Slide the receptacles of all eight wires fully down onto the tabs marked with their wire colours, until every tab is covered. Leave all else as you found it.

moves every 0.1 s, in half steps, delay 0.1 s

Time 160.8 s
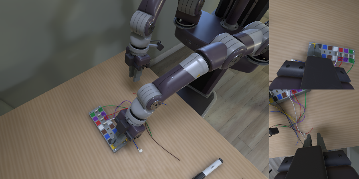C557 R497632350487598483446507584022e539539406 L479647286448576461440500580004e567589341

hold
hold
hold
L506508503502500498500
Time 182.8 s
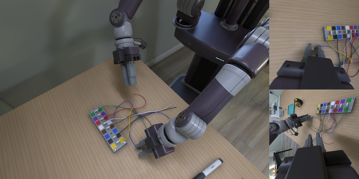C557 R494620333514566426428558537016e529542412 L501651280439579488469490594021e582575329

L498512500497504506500
L500508500
L500506502
R502500502
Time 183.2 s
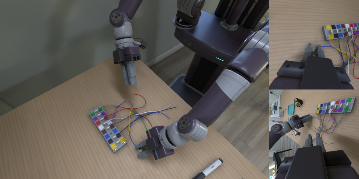C557 R494620334514565426428558537016e529542412 L501652280436576488471491595020e582576329

hold
L502506502502500500488
hold
hold
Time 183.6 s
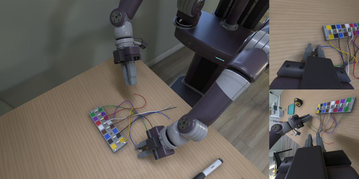C557 R494620334514566426428558537016e529542412 L501653280436576488471491595009e582576328

hold
hold
L500504504500500498497
L500504504500500498507
hold
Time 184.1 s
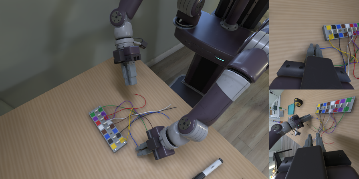C557 R494620334514566426428558537016e529542412 L501653280436576488471491595009e582576329

hold
hold
hold
L502496502502500498500
L504486502504498496500
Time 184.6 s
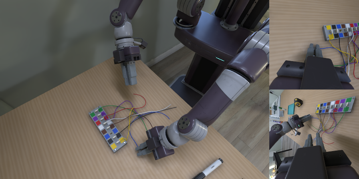C557 R494621334514566426428558537016e529542412 L501653280437576488471491595009e582576329

L517478510507486491500
L530478519510474483500
L542486526512464479500
L546494528512458477500
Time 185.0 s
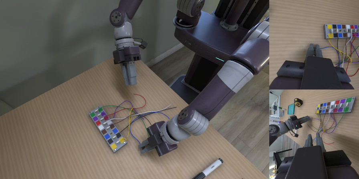C557 R494620334514566426428558537016e529542412 L506649283447583484455488588009e583568332

L548498530510456477500
L550498530508456479500
L552498531506454482500
L552498531501454484500
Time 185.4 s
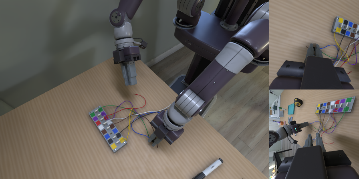C557 R494621334514566426428558537016e529542412 L516649289466591475427491568009e583560339

L552500531497456488500
L548498530493456493500
R502498500 L548498530490456497500
L548498528488458499500
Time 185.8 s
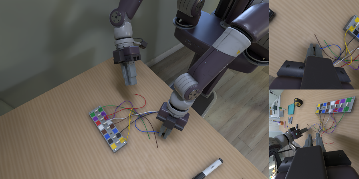C557 R494621334514566426428558537016e529542412 L526649296480591463409497542009e584555346

L548498528488460501500
L548498528486458505500
L550498528483456507500
L551500533482456504500
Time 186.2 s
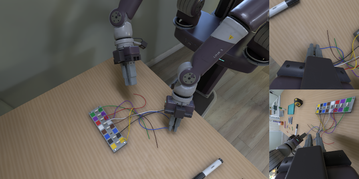C557 R494620334514566426428558537016e529542412 L536649302491586450401496512009e585552353

L557500535480452504500
L561500537480448504500
L553504533482456504500
L540510524486468503500
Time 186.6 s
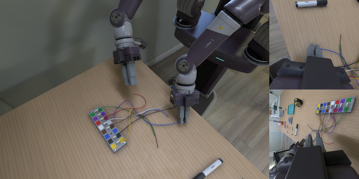C557 R494620334514566426428558537016e529542412 L547650309507578438403492479009e585553361

L523514512494482499500
L510512505
L504506502500498500500
L502500500500500502513
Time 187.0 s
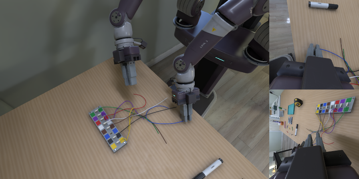C557 R494621333514566426428558537016e529542412 L550653310512576436405491471009e583555362

L502498500
L502500500500500500500
hold
L502496502500502498500
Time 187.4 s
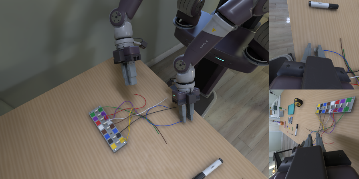C557 R494620334514566426428558537016e529542412 L550653310512576436405491471022e583555361

L502484502503508494500
L502474502507520487500
L500480502516540473500
L500492504523558462500
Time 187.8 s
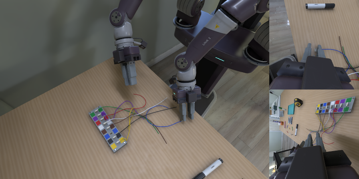C557 R494620334514565426428558537016e529542412 L550649311510579439401503487022e586551361

L500498504526568458500
L499500506526570458500
L502500504525570462500
L500500504523570466500
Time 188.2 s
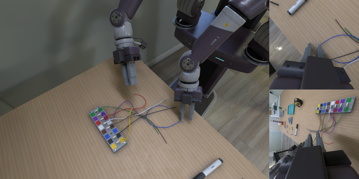C557 R494621334514566426428558537016e529542412 L549649312507586450413530539022e587548359

L499500506523570468500
L499500506523570470500
L500500504523570472500
L500500504520572474500
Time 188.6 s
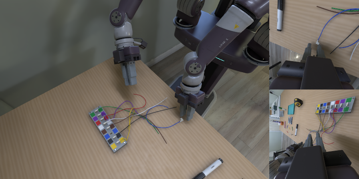C557 R494620334514566426428558537016e529542412 L549650313504592462453535581022e589546356

L499502506520574478500
L499500506520574480500
L502500504520574482500
L502500504520574484500
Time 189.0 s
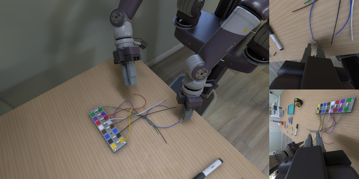C557 R494620334514566426428558537016e529542412 L549650314502597476515524596022e589545353

L499500506519574486500
L499500506519576488500
L499500506521578490500
L500500504519574494500
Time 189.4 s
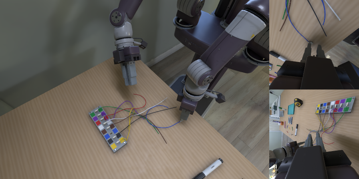C557 R494620334514566426428558537016e529542412 L548650315501599488560509579022e590546349

L500500502512548497500
hold
hold
hold
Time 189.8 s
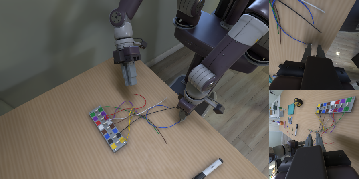C557 R494620334514566426428558537016e529542412 L548651315501600493576504565022e590547348

L500498502506522501500
L500498504510542499500
L500500504510542499500
L502500502508530501500
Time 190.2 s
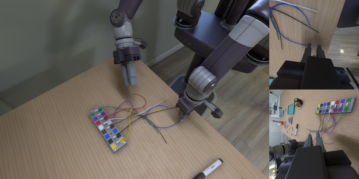C557 R494620333514566426428558537016e529542412 L548651315500600498588501547022e590548346

L502498502504516500500
hold
hold
hold
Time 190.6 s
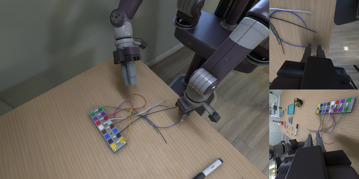C557 R494620334514566426428558537016e529542412 L548651316500600500591500540022e590548346

L492504495
L487512493500498502500
L486516497
L488516501500498500500
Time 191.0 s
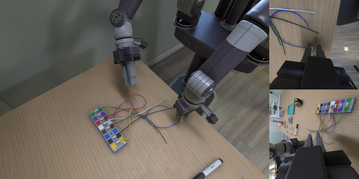C557 R494621333514566426428558537016e529542412 L545653314500600500591500541022e588550345

L494514503
L500510502
L502504502500500502500
hold
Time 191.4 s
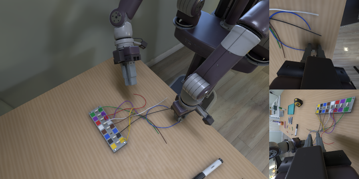C557 R494620334514566426428558537016e529542412 L544655315500600500591500542022e587552344

hold
hold
L502500502500500500486
hold
hold
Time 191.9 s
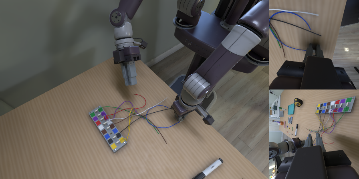C557 R494620334514566426428558537016e529542412 L544655315499600500591501542009e587552345

L502500500
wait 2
R521498490500494500500 L500476500502492502500
R544496478500488500500 L498454500502480504500
R567494466498484500500 L492456501503450510500
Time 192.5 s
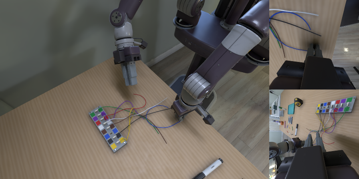C557 R497621332517566426427558535016e530542411 L544652315498600500589501546009e588549345

R580496459498480500500 L486472503507420517500
R574502458500482500500 L482482500512402521500
R558510459500486500500 L480482498516398523500
R537516467 L480482500522396522500
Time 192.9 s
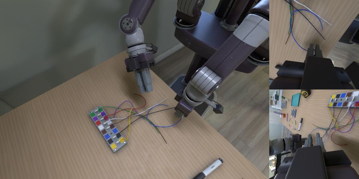C557 R512621323525565429423558526016e534543405 L540647315485599502547506588009e593546346

R520516476 L480482502528396521500
R509508489 L480482502534398521500
L480480500538402521500
L480482502545404518500
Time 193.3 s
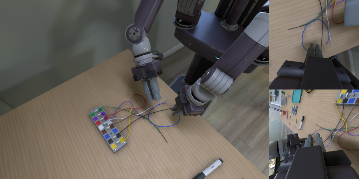C557 R515624319527565429422558524016e534545403 L536643315466594505473486595009e596544345

L480482502549404516500
L480482500553406517500
L480480502559410515500
L478480502563414514500
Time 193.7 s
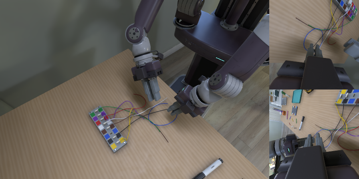C557 R515624319527565429422558524016e534545403 L531639315450586509425452544009e598543344

L478482500567416512500
L478482502571420510500
L478482502575422511500
R502498500500498500500 L478480502580426507500
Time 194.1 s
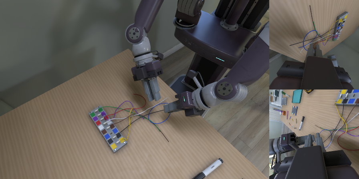C557 R515624319527565429422558524016e534545403 L526636315436575515425443466009e599545341

L480480502582432505500
R500498500500500500500 L482484500572444502500
R500498502 L486486501560456501500
L490488503546470500500
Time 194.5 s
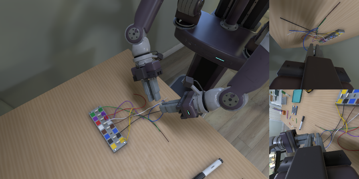C557 R515624318527565429422558524016e534545403 L522632315425562522459481411009e598547338

R502498502 L492492503532480501500
L496496502516490501500
L500498500506498501500
L502498500
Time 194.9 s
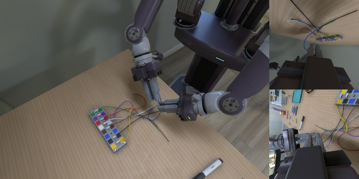C557 R515624319527565429422558524016e534545403 L520631315422558524467496406009e598548336

hold
R502500500
R505504494502500500500
R507508489 L502498502
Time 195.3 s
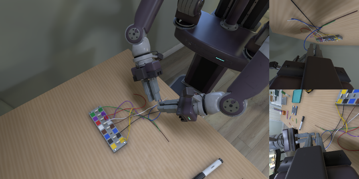C557 R516624318527566430422558524016e534545402 L520631315422558524467496406009e598548336

R509510485
R509512487
R505508492
R502504496
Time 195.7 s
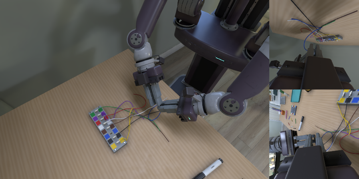C557 R517627315527566430422558524016e534547400 L520631315422558524467496406009e598548336

hold
R502500500
R502498500500500500484
hold
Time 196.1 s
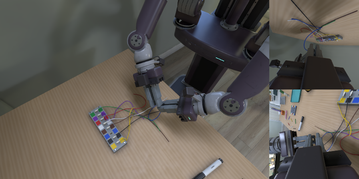C557 R517627314527566430422558524005e534547399 L520631315422558524467496406009e598548336

R502498502
hold
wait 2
L500498502500500500510
hold
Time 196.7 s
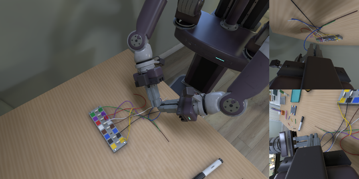C557 R517627315527566430422558524004e534547399 L520631315422558525467496406009e598548336

hold
hold
L514498497496500500500
L537498491492502499500
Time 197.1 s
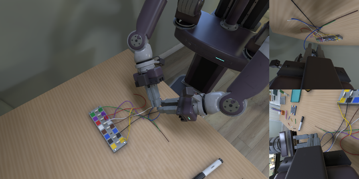C557 R517627315528566430422558524004e534547399 L522631315423559524467494406019e598548336

R490502497504506502500 L549500488476512498500
R469508489511514509500 L547504490452526494500
R448514479519522516500 L543510492435536488500
R432516474524528520500 L543514496427546484500
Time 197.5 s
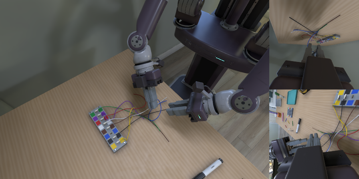C557 R509630311515574435422549538004e534548397 L532633312430570515448464422019e603543339

R424516471524532524500 L543512496430552480500
R424516471522532526500 L543512496436556474500
R424518471518530528500 L543512494440560473503
R424518469515528529500 L541512494442566473500
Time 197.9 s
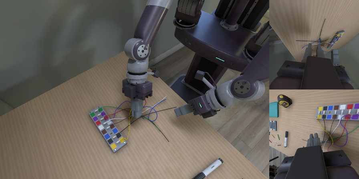C557 R495633306491583446425531559004e533554389 L540636311445584505421450465022e605539345

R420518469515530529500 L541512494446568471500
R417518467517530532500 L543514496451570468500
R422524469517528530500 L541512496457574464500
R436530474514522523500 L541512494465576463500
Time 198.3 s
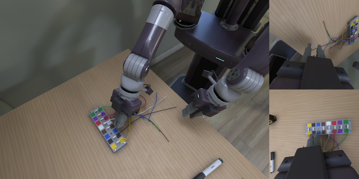C557 R478638299465585461435508576004e531569379 L549639310466594496409468526022e605537348

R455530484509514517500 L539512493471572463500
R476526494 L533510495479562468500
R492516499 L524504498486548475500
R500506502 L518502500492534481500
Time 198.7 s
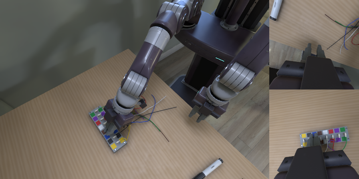C557 R472644296457584467439500580004e530580375 L556641308486599491429496570022e602538348

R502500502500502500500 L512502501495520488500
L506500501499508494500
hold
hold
